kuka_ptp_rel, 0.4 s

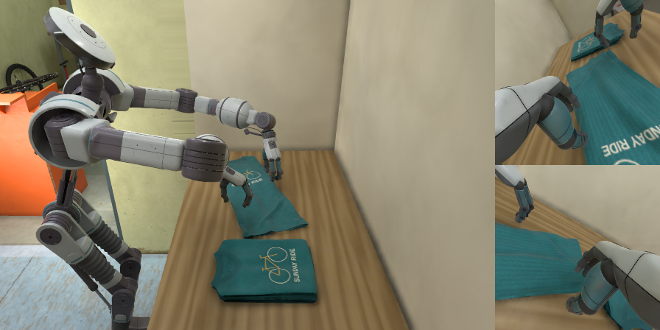R joints 113 33 -118 125 -137 88 -54, 588 -66 108, 1 0 -100, 92 -40 1, 64, tips 21 16 153, 30 100 155, 6 100 155. L joints 86 42 -74 80 99 -59 -48, 780 161 88, -1 0 -100, -25 97 0, 60, tips 21 -18 153, 30 -99 155, 6 -99 154. Torso joints 498. Base. Camera 472 -1373 994, 11 87 -48, 99 -13 -1

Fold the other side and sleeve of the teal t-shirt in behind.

R: PTP_REL {A1 -3.12, A2 -9.48, A3 4.45, A4 -5.87, A5 7.52, A6 8.50, A7 10.58}
R: GRIP(69.7)
R: SET_thumb({thumb_x -0.2, thumb_y -2.7, thumb_z 0.0})
R: SET_index({index_x 0.1, index_y 3.0, index_z 0.0})
R: SET_middle({middle_x 0.0, middle_y 3.0, middle_z 0.0})
L: PTP_REL {A1 -1.00, A2 -0.66, A3 -0.04, A4 -1.37, A5 -0.08, A6 0.60, A7 -1.19}
L: GRIP(65.9)
L: SET_thumb({thumb_x -0.1, thumb_y 2.9, thumb_z 0.0})
L: SET_index({index_x 0.0, index_y -1.2, index_z 0.0})
L: SET_middle({middle_x 0.0, middle_y -2.1, middle_z 0.0})
